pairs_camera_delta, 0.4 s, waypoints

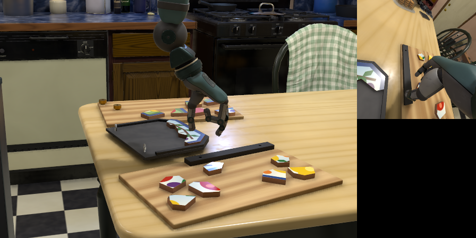R 65 21 1173, -15 93 34, 98 18 -9, 31, tips 15 15 125, 15 79 125, 6 44 74. Base. Camera 1198, 2 -96 -29

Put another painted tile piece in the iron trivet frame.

position x=+10 y=+26 z=-53 rotation rx=+14.5 ry=+36.4 rz=-4.8 grip=+1 thumb thumb_x=+0 thumb_y=+0 thumb_z=+0 index index_x=+0 index_y=+0 index_z=+0 middle middle_x=+0 middle_y=+0 middle_z=+0 | base forward=+0 left=+0 turn_left=+0.0
